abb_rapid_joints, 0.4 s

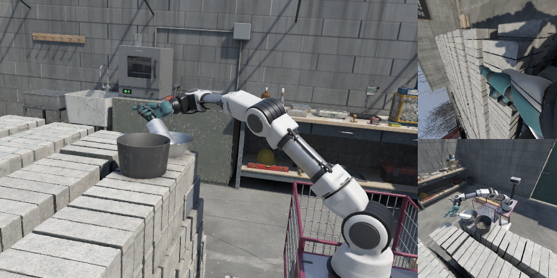R joints 112 49 -26 51 95 75 53, 18 -895 1254, 79 -56 27, -14 -58 -80, 0, tips 70 93 80, 22 41 62, 6 39 53, -12 41 47. Camera 1179 -399 1481, -95 -17 -26, -20 98 7
MoveAbsJ [112.4,49.3,-25.5,50.6,95.0,75.2,53.2], vmax, fine, tool0;
g_MoveTo 0.0;
Set_thumb [69.7,92.5,79.6];
Set_index [22.1,41.3,62.3];
Set_middle [5.6,39.4,53.3];
Set_ring [-12.0,40.8,46.7];

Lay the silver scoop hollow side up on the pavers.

MoveAbsJ [111.1,43.7,-25.1,56.1,96.1,73.0,43.4], vmax, fine, tool0;
Set_thumb [64.0,95.9,79.3];
Set_index [22.2,42.9,59.5];
Set_middle [5.4,42.6,53.8];
Set_ring [-12.4,43.0,46.8];
